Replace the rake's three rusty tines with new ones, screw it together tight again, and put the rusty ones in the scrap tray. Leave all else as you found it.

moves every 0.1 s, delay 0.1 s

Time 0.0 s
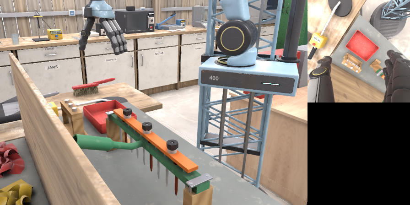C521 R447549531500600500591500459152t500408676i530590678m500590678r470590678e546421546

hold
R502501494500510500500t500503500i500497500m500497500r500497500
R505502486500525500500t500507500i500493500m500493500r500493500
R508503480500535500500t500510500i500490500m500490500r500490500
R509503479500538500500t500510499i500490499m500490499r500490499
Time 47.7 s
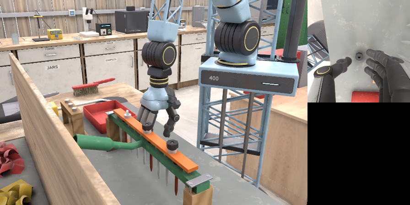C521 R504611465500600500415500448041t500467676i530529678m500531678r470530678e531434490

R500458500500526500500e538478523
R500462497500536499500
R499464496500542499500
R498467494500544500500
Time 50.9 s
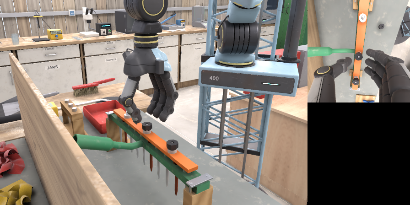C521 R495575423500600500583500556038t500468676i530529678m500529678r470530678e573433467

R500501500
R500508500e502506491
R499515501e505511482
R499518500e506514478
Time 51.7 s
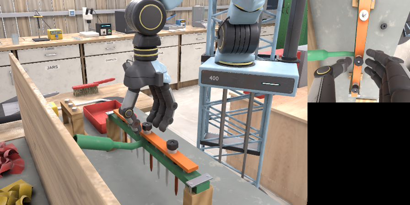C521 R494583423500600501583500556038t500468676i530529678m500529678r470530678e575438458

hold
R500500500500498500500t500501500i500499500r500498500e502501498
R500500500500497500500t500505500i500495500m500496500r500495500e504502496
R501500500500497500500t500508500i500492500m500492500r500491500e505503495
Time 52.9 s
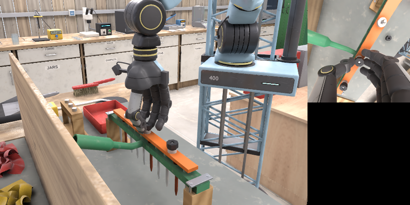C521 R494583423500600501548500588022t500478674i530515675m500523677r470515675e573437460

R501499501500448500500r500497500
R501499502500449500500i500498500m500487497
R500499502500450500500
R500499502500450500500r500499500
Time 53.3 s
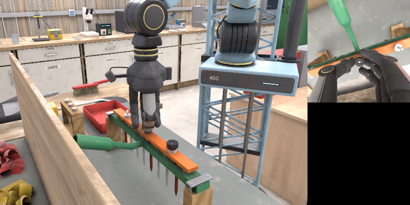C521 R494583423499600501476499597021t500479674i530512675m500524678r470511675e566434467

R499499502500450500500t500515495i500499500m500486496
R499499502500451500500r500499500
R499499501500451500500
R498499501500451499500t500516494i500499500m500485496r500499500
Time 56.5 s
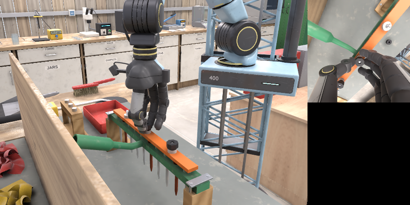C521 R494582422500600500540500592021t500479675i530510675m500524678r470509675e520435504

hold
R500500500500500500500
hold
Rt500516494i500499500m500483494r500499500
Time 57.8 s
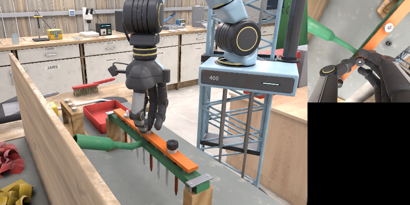C521 R494582422500600500539500592021t500480675i530508675m500525678r470508675e520435504

R500500503500504500500t500500499i500502500e499500502
R500500501500503500500i500502500m500502499r500502500
R500500501500503500500t500501499i500503500m500503500r500503500
R500501501500510500500t500497500i500507501m500506500r500507501
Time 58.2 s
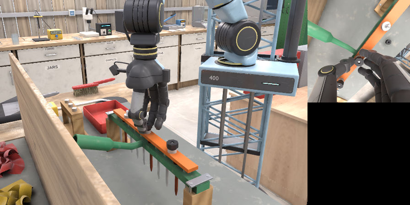C521 R494582423500600500544500590026t500477676i530510675m500526678r470509675e519435505

R500500501500520500500t500492500i500515502m500508500r500516502
R500500500500533500500t500490500i500515503m500506500r500516503
R500499500500543500500i500512502m500502500r500512502
R500500500500549500500t500497500m500499500r500506501
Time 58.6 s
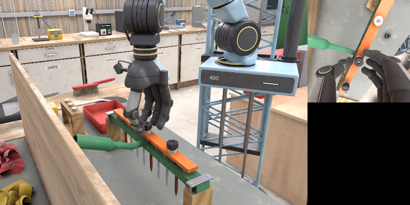C521 R494582423500600500567500574039t500470676i530523677m500533678r470523677e522434503

R500500500500550500500t500501500m500497499r500503500
R500499500500549500500
R500499500500549500500m500497500r500501500
R500500500500549500500i500501500
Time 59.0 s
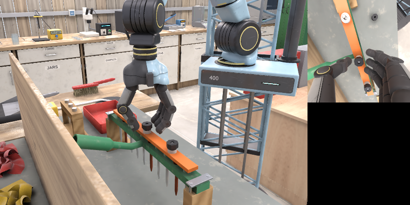C521 R494582423501600500599499512040t500468676i530528678m500531678r470529678e529432498

R500500500500548500500
R500500500500548500500
R500500500500549500500
R500500500500549500500
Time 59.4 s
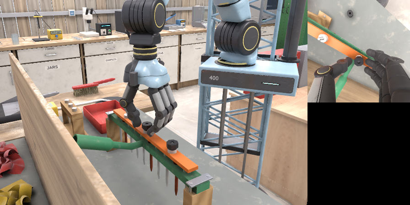C521 R494582423500600499583499444038t500468676i530529678m500530678r470529678e535430494

R500499500500549500500
R501499500500549500500
R500500500500548500500
R500500500500548500500
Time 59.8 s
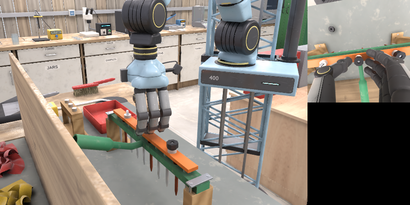C521 R494582423500600499526499403038t500469676i530529678m500529678r470529678e541429489

R500500500500549500500
R501500500500549500500
R500500500500549500500
R500500500500549500500
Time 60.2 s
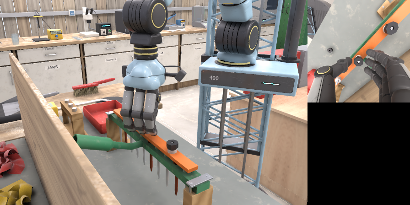C521 R494582423500600500456500410038t500469676i530529678m500529678r470529678e546429485

R500500500500548500500
R500500500500548500500
R500500500500549500500
R500500500500549500500
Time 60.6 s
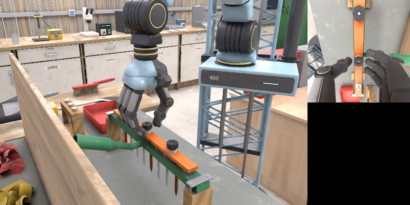C521 R494582423500600500408500460038t500469676i530529678m500529678r470529678e551430481

R501500499500549500500
R501500500500549500500
R500500500500548500500
R500500500500548500500
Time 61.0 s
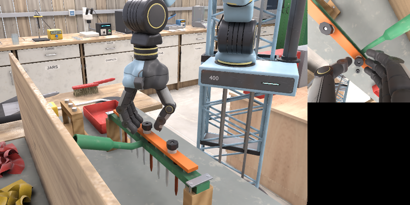C521 R494582423500600500405500531038t500469676i530529678m500529678r470529678e556430476

R500500500500549500500
R500500500500549500500
R500500500500549500500
R500500500500549500500
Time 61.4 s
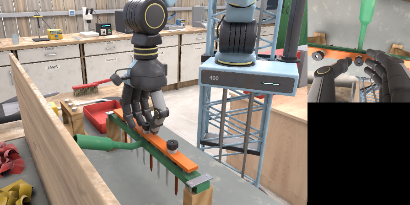C521 R494582423500600500448500585038t500469676i530529678m500529678r470529678e562432471

R500500500500550500500
R500500500500551500500
R500500500500551500500
R500500500501551500500
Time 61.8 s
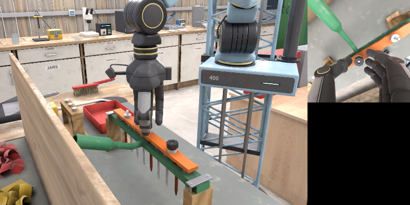C521 R494582423500600500518500598038t500469676i530529678m500529678r470529678e568434466

R500500500501551500500
R500501500500545500500
R500500500500526500500
hold
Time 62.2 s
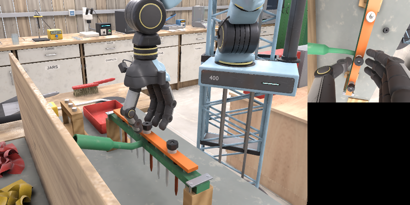C521 R494582423500600500579500562038t500469676i530529678m500529678r470529678e575438458

hold
hold
R500500500500498500500t500502500i500498500m500497500r500498500
R500500500500497500500t500505500i500495500m500494500r500495500e503502498
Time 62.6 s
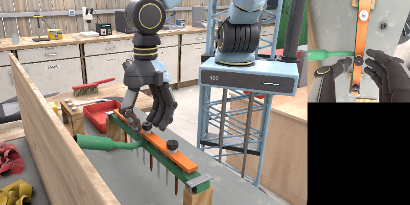C521 R494582423500600500583500556038t500469676i530529678m500529678r470529678e576438458

R500500500500497500500t500508500i500492500m500491500r500492500e505504495
R500500500500496500500t500510500i500490500m500489500r500490500e505504495
R500500500500496500500t500509500i500495500m500494499r500496500e502501497
R500500500500495500500t500499500i500496500m500500499r500496500e499500500
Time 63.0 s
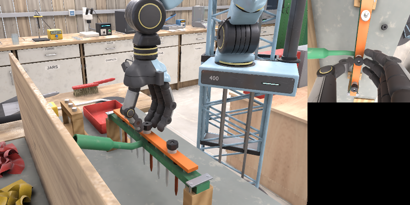C521 R494582423500600500580500560025t500475676i530522678m500523679r470522678e578440456

R500501500500486500500t500502499i500501500m500496498r500499500
R500501501500475500500t500507497i500498499m500493498r500498499e487492513
R500500501500463500500t500512496i500496499m500491498r500496499
R499499501500454500500t500513496i500495499m500491498
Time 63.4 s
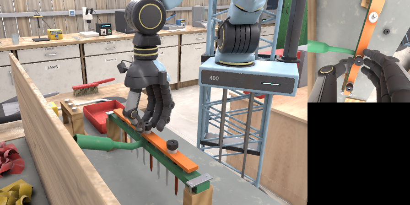C521 R494582423500600501566499575024t500475676i530519678m500523678r470518678e575438458

R500499500500450500500t500512496m500490498r500497499
R500499501500449500500m500490497
R499500501499449500500m500489497
R499500501499450500500m500488497r500499500
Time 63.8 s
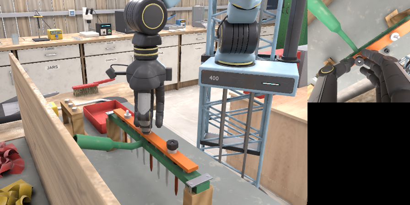C521 R495582423500600501503499600023t500477676i530515677m500524679r470515676e568434465

R499499501500451500500
R499499501500451500500
R498500500500451500500
R498500500499451500500
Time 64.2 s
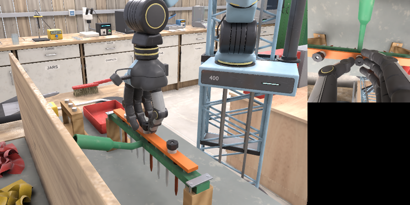C521 R495582423500600501436499577023t500477676i530514676m500524679r470514676e562432471

R498499500499451500500
R498499500499451500500
R498500499500451500500
R498500499500451500500
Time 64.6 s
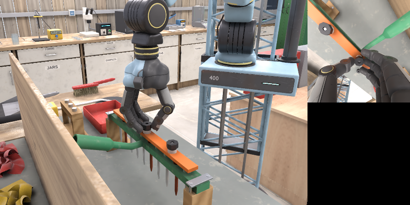C521 R495582423499600500401499516023t500477676i530514676m500523679r470514676e556430477

R499500499500451500500
R499499499500451500500
R499499498500451500500
R499500498500451499500
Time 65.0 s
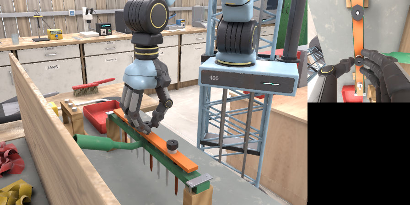C521 R495582424499600500415499448023t500477676i530514676m500523679r470514676e551429481

R499500498500451499500
R500500499500451500500
R500500499500451500500
R500500498500451500500
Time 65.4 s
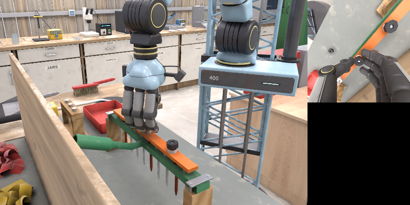C521 R494582424500600500470500405023t500477676i530514676m500523679r470514676e546429485

R500500499500451500500
R501500499500451500500
R501500499501451500500
R501500499501451500500
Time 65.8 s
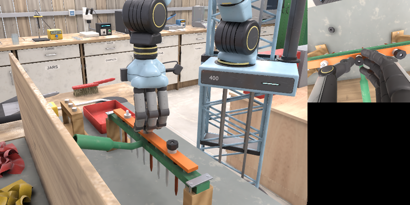C521 R494582423500600499540500408023t500477676i530514676m500523679r470514676e541429490

R501500500500451500500
R501500500500451499500
R501500500501451500500
R501500500501451500500
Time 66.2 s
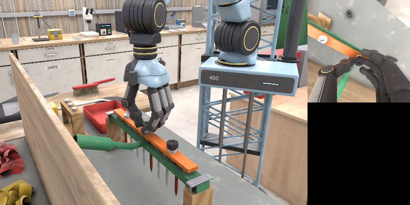C521 R494582423500600499590500457023t500477676i530514676m500523679r470514676e535430494

R501500501500451500500
R501500501500451500500
R501500501500451500500
R500500501500452500500
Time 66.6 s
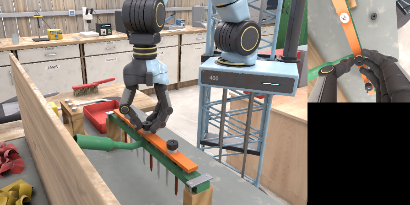C521 R494582423500600500596500527023t500477676i530514676m500523679r470514676e529432498

R500500502500451500500
R500500502500450500500
R500500501500460500500
R499500501500480500500
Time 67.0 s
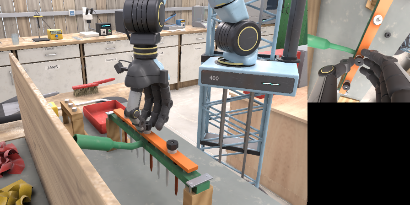C521 R495582423500600500555500584023t500477676i530514676m500523679r470514676e523434503

hold
hold
R499500502500502500500t500508498m500491498e497501503
R499500502500503500500t500503499m500497499e495502504
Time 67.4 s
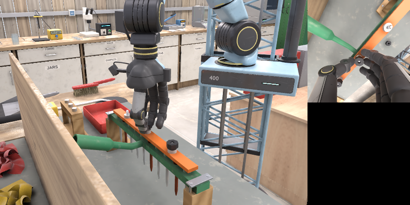C521 R495582423500600500539500592023t500477676i530514676m500523679r470514676e521435504

R499500502500504500500t500499500m500501500e495502504
R499501501500507500500i500501500r500501500e496502503
R500501501500515500500i500502500m500501500r500502500
R500500501500525500500t500499500m500501500
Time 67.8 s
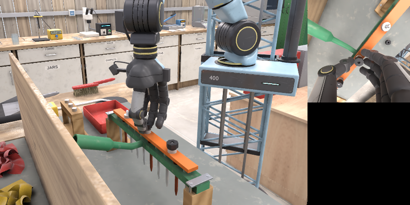C521 R494582423500600500543500590026t500475676i530515676m500524679r470514676e519435506

R501500500500536500500t500497500i500504500m500503500r500504500e518492487
R500500500500545500500t500493500i500510501m500506500r500510501
R500500500500549500500t500491499i500511501m500505499r500512501
R500499500500549500500t500495500i500509501r500510501
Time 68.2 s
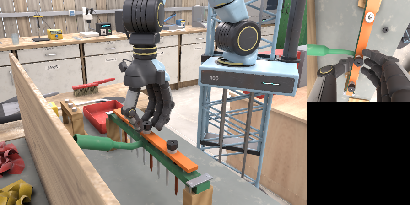C521 R494582423501600500581499559032t500472676i530519677m500527679r470519677e525433501

R500499500500549500500t500499500i500505501m500501499
R500500500500549500500
R500500500500549500500i500502500
R500499500500549500500
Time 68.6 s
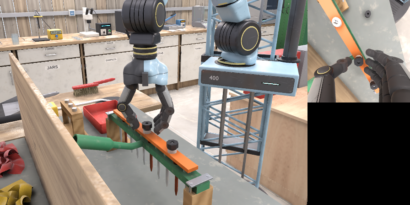C521 R494582423501600500600499491039t500468676i530528678m500530678r470528678e531431497

R501499500500549500500i500501500
R500500500500549500500
R500500500500549500500
R500500500500549500500
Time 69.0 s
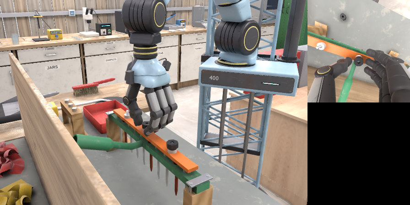C521 R494582423500600499569499428038t500468676i530529678m500530678r470529678e537430492

R500500500500549500500
R500500500500549500500
R500500500500549500500
R500500500500549500500
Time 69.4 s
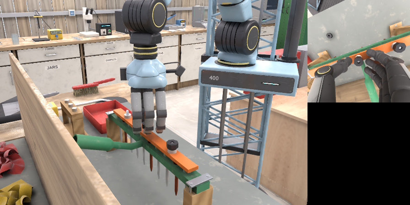C521 R494582423500600499505499400038t500468676i530530678m500530678r470529678e542429488

R500500500500548500500
R500500500500548500500
R501500500500549500500
R501500500500549500500
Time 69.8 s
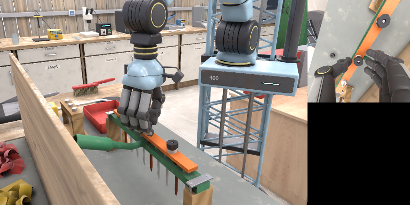C521 R494582423500600500438500421038t500468676i530530678m500530678r470529678e548429484

R500500500500549500500
R500500500500549500500
R500499500500549500500
R500499500500549500500
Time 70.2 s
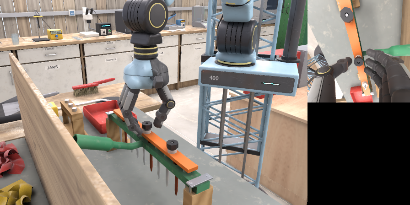C521 R494582423500600500402500482038t500468676i530530678m500530678r470529678e553430480

R500500500500549500500
R500501500500549500500
R500500500500549500500
R500500500500549500500
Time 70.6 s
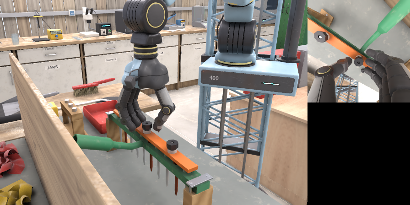C521 R494582423500600500414500551038t500468676i530530678m500530678r470529678e558431475

R500500499500549500500
R500500499500549500500
R501500500500549500500
R501500501500549500500
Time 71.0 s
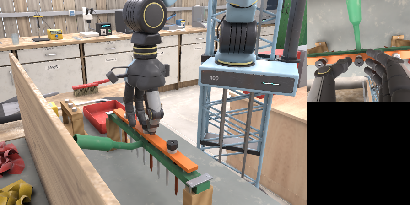C521 R494582423500600500469500595038t500468676i530530678m500530678r470529678e564432470

R500500500500549500500
R500500500500550500500
R500501500500551500500
R500500500500551500500
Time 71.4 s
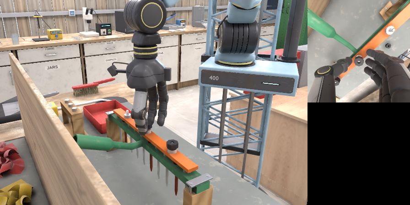C521 R494582423500600500539500592038t500468676i530530678m500530678r470529678e570435464

R500500500501542500500
R500500500501522500500
R500500500500506500500
hold
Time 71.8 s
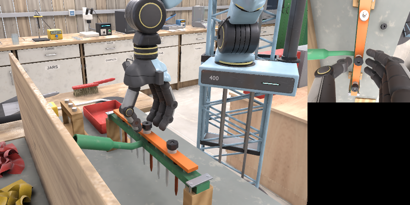C521 R495582423500600501583500556038t500468676i530530678m500530678r470529678e576438458

hold
R500500500500498500500t500503500i500497500m500496500r500498501
R499500500500497500500t500507500i500493500m500493500r500495501e502502497
R499500500500496500500t500510500i500490500m500490500r500491500e504504495
